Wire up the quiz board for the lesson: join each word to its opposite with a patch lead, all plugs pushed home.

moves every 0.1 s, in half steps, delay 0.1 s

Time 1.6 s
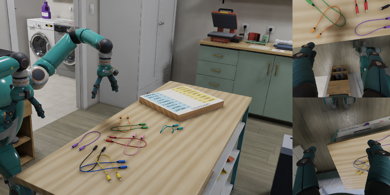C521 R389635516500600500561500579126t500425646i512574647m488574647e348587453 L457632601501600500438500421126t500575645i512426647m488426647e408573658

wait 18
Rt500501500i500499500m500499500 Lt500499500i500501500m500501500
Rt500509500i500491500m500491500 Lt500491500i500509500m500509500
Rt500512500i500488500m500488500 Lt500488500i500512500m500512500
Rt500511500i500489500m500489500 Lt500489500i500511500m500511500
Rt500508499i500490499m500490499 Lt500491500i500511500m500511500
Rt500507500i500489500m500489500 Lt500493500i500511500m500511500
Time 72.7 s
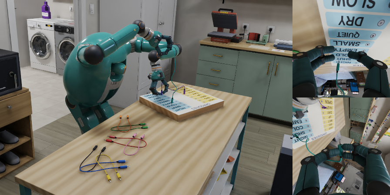C521 R539586664576553537535418546005t500487630i512510631m488510631e444584594 L533656670524593472576500565029t500524630i512478631m488478630e555603752

hold
hold
hold
hold
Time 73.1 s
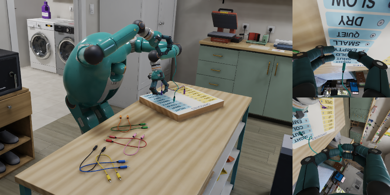C521 R539586664576553537535418546005t500487630i512510631m488510631e444584594 L533655670524593472576500565029t500524630i512478631m488478630e555603752

hold
hold
hold
hold
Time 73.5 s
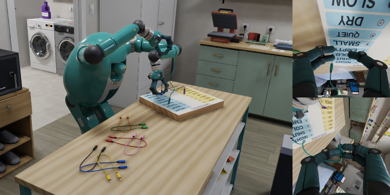C521 R539586664576553537535418546005t500487630i512510631m488510631e444584594 L533655670524593472576500565029t500524630i512478631m488478630e555603752

hold
hold
hold
hold
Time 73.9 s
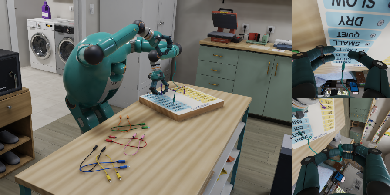C521 R539586664576553537535418546005t500487630i512510631m488510631e444584594 L533655670524593472576500565029t500524630i512478631m488478630e555603752

hold
hold
hold
hold
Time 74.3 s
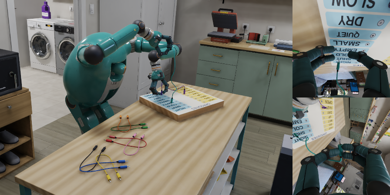C521 R539586664576553537535418546005t500487630i512510631m488510631e444584594 L533655670524593472576500565029t500524630i512478631m488478630e555603752

hold
hold
hold
hold
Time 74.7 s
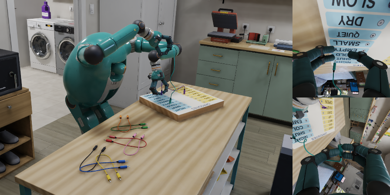C521 R539586664576553537535418546005t500487630i512510631m488510631e444584594 L533655670524593472576500565029t500524630i512478631m488478630e555603752

hold
hold
hold
hold
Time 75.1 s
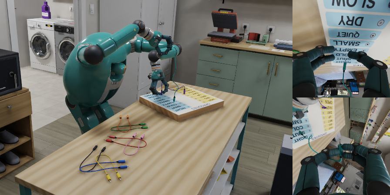C521 R539586664576553537535418546005t500487630i512510631m488510631e444584594 L533655670524593472576500565029t500524630i512478631m488478630e555603752

hold
hold
hold
hold
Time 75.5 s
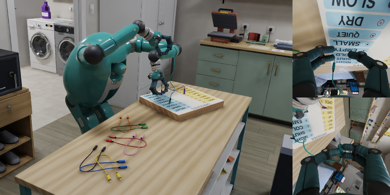C521 R539586664576553537535418546005t500487630i512510631m488510631e444584594 L533655670524593472576500565029t500524630i512478631m488478630e555603752

hold
hold
hold
hold
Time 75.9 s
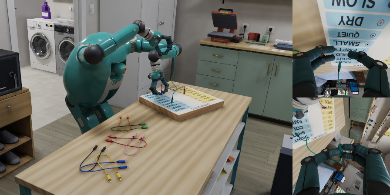C521 R539586664576553537535418546005t500487630i512510631m488510631e444584594 L533655670524593472576500565029t500524630i512478631m488478630e555603752

hold
hold
hold
hold
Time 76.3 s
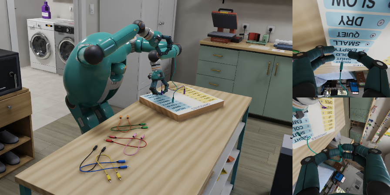C521 R539586664576553537535418546005t500487630i512510631m488510631e444584594 L533655670524593472576500565029t500524630i512478631m488478630e555603752

hold
hold
hold
hold
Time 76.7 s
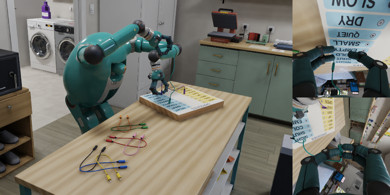C521 R539586664576553537535418546005t500487630i512510631m488510631e444584594 L533655670524593472576500565029t500524630i512478631m488478630e555603752

hold
hold
Ri500486491
hold
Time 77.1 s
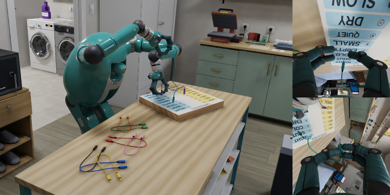C521 R539586664576553537535418546005t500487630i512510631m488510631e444584594 L533655670524593472576500565029t500524630i512478631m488478630e555603752

hold
hold
hold
hold
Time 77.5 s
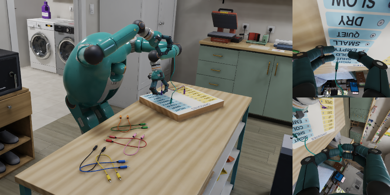C521 R539586664576553537535418546005t500487630i512510631m488510631e444584594 L533655670524593472576500565029t500524630i512478631m488478630e555603752

hold
hold
hold
hold
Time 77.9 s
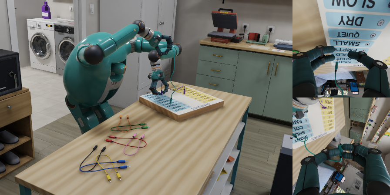C521 R539586664576553537535418546005t500487630i512510631m488510631e444584594 L533655670524593472576500565029t500524630i512478631m488478630e555603752

hold
hold
hold
hold
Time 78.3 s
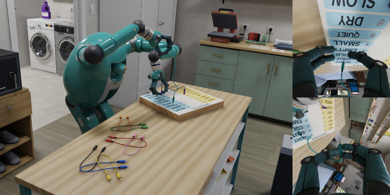C521 R539586664576553537535418546005t500487630i512510631m488510631e444584594 L533655670524593472576500565029t500524630i512478631m488478630e555603752

hold
hold
hold
hold
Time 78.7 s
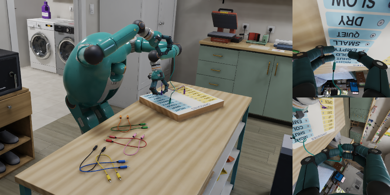C521 R539586664576553537535418546005t500487630i512510631m488510631e444584594 L533655670524593472576500565029t500524630i512478631m488478630e555603752

hold
hold
hold
hold
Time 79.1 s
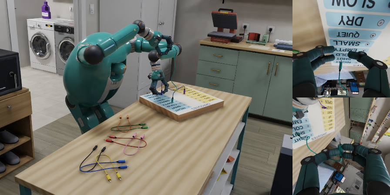C521 R539586664576553537535418546005t500487630i512510631m488510631e444584594 L533655670524593472576500565029t500524630i512478631m488478630e555603752

hold
hold
hold
R500512500
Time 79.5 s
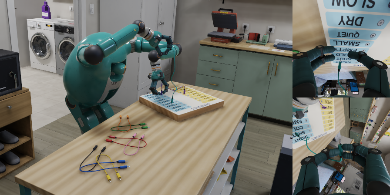C521 R539586664576553537535418546005t500487630i512510631m488510631e444584594 L533655670524593472576500565029t500524630i512478631m488478630e555603752

R500522500
R500526500e493504495
R500524498
R498514500
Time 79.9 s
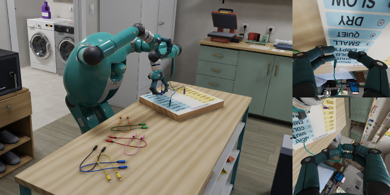C521 R539589664576553537535418545005t500487630i512510631m488510631e443585594 L533655670524593472576500565029t500524630i512478631m488478630e555603752

hold
hold
hold
hold
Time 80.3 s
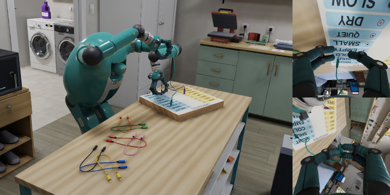C521 R538591664577553537535418545005t500487630i512510631m488510631e442586593 L533655670524593472576500565029t500524630i512478631m488478630e555603752

hold
L510504485500500498500
L520508468503500496500
L528514453503498496500
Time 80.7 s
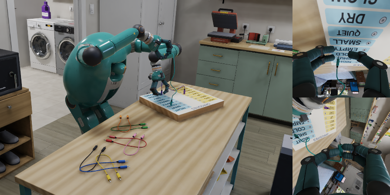C521 R538591664576553537535418546005t500487630i512510631m488510631e443586593 L534656668525593472576499565029t500524630i512478631m488478630e555603751

L536516444503498496500
L538514442503498494500
L535512448
R500500500 L532512456e488500470
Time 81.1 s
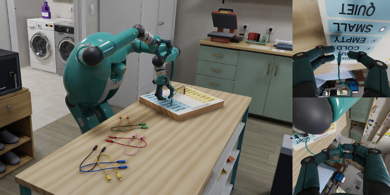C521 R538591664576553537535418545005t500487630i512510631m488510631e443586593 L541659658528593475575496566029t500524630i512478631m488478630e552605742

L529508465
L524504471498500498500
L517504478
L510504487
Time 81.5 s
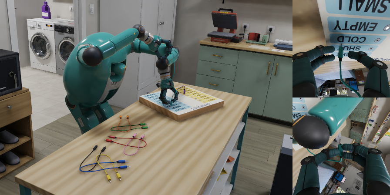C521 R538591664576553537535418545005t500487630i512510631m488510631e443586593 L547661649529592475575495566029t500524630i512478631m488478630e549605737

hold
hold
hold
hold
L502500498t500493500i500505500m500505500
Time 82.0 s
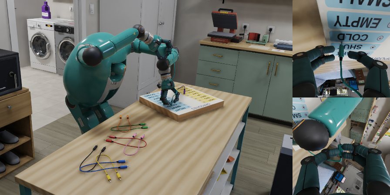C521 R538591664576553537535418545005t500487630i512510631m488510631e443586593 L548661648529592474575495566029t500524630i512478631m488478630e549605736

hold
Li500505500
Li500505500m500505500
Lt500498500i500505500m500505500
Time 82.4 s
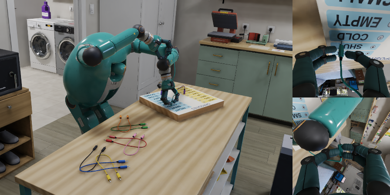C521 R538591664576553537535418545005t500487630i512510631m488510631e443586593 L549661648529592474575495566018t500517630i512482631m488482630e549605736

Li500505500m500505500
Lt500497500i500505500m500505500
Lt500496500i500505500m500505500
Lt500496500i500505500m500505500
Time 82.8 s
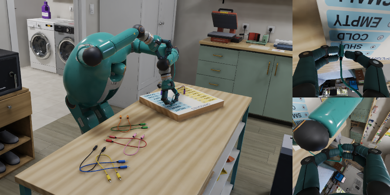C521 R538591664576553537535418545005t500487630i512510631m488510631e443586593 L548661648529592474575495566011t500515630i512488631m488488630e549605736

Lt500496499i500505500m500505500
Lt500501499i500500499m500505500
Lt500500499i500502499m500502500
Lt500498498i500503498m500501499
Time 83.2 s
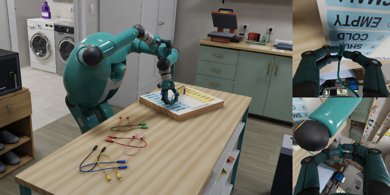C521 R538591664576553537535418545005t500487630i512510631m488510631e443586593 L548661648529592474575495566005t500514630i512490631m488493631e549605736

Lt500494497i500505498m500502498
Lt500493496i500506497m500503497
hold
R500500498 L500498500i500508496
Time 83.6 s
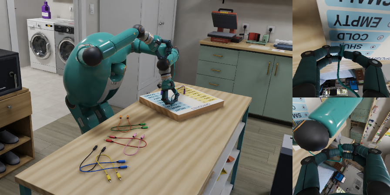C521 R538591664576553537535418545005t500487630i512510631m488510631e443586593 L548661648529592474575495566004t500513629i512490631m488494629e549605736

R500498488 L495486507499500504500m500502499
R495496473 L487472519497500508500
R492494453 L470470540492502513500t500495498i500506497m500500501
R489492432 L454472560489506521500
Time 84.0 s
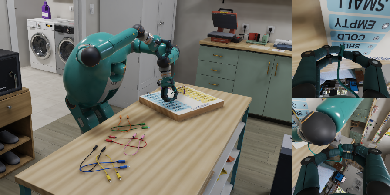C521 R538591660576553537535418546005t500487630i512510631m488510631e441586593 L546657651526593472575499566003t500513629i512490631m488495629e550604738

R487492412 L451464566484506528500i500507497
R485494399 L464452556481508534500t500495497i500508496m500501499
R480504392494502503500 L502438518481508536500t500494497m500502499
R476516390487504508500e446496497 L539426483481508538500i500508495m500502498
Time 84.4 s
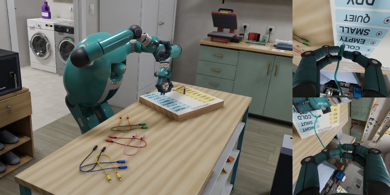C521 R535589640577553536535418546005t500487630i512510631m488510631e429588590 L537648663505592460576523561003t500512629i512490632m488494630e556605755

R473538400480508512500e452492500 L561422468479508540500t500493497i500509495m500503499
R469560415474510515500e455490502 L565424466479508538500
R469584445469512518500 L562420474479508536500t500495498i500508496m500501500
R473596476467512520500 L551414481480508532500t500495497
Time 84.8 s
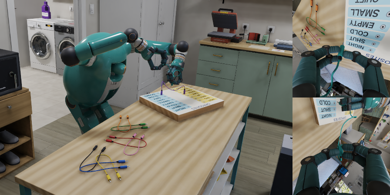C521 R529600619573565522545430556005t500487630i512510631m488510631e418586590 L549631656477582448569552551003t500512630i512490632m488495630e557605759

R483602506465514520500 L536408489482506526500i500508495e496478483
R490604529463514519500 L513414494485504522500e498474486
R498600548463514519500 L495426493490502515500
R506594559461514519500 L483446490495502507500
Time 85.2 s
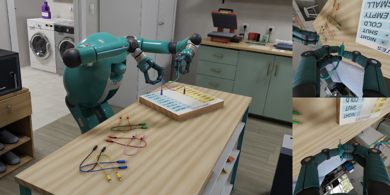C521 R525623621563577497559454566005t500487630i512510631m488510631e420588590 L555612654460569439559570540003t500512630i512489632m488495630e556602755

R517586567463514519500 L483466490
R529580572465514518500 L491484493
R540574578466512516500e660538559 L496494497
R548564579468512514500e653532579
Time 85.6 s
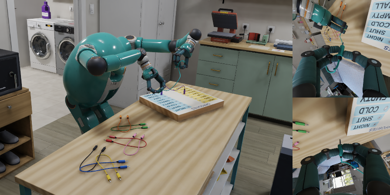C521 R529641636551580470571481568005t500487630i512510631m488510631e448597593 L552605652458567439558571539003t500512630i512490632m488495630e555598752

R557556574474510511500e634530588
R564550563481506510500e604528584
R561544544487504504500e570524568
R551548529
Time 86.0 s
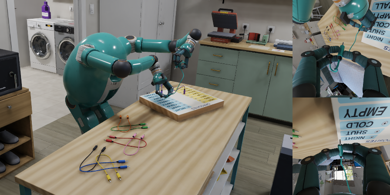C521 R540652649543577453575498566005t500487630i512510631m488510631e476604611 L552605652458567439558572539003t500512630i512490632m488495630e555599752

R535548513
R518544504
R506530501
R502518500
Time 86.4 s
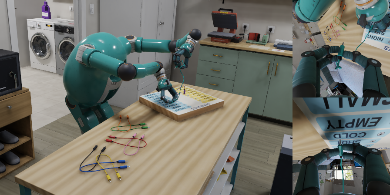C521 R548663653542576451576500565005t500487630i512510631m488510631e482609619 L552605652458567439558571539003t500512630i512490632m488495630e555598752

hold
hold
R500500500
Li500509494m500499500
Rt500512493i500489493m500490494
